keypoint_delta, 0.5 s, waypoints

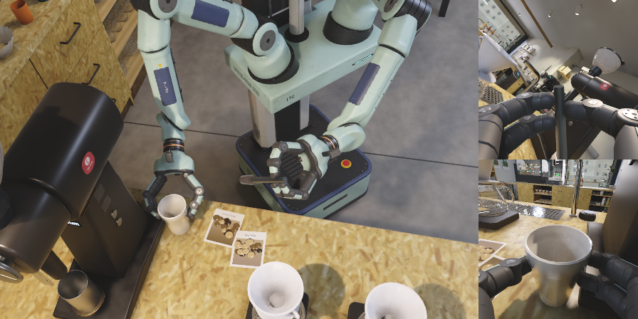R -296 1086 630, 2 34 -94, -100 0 -2, 60, tips 0 -44 171, 15 41 170, -15 36 164. L -13 909 599, -70 -25 -67, -29 -76 59, 8, tips 0 18 158, 15 -12 159, -15 -13 159. Camera 1148, -9 80 59, 99 11 0

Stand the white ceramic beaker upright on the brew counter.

R502483502487500501516501500t500519495i500486496m500488497 L483477501489521506487506513t500490495i500509496m500510495
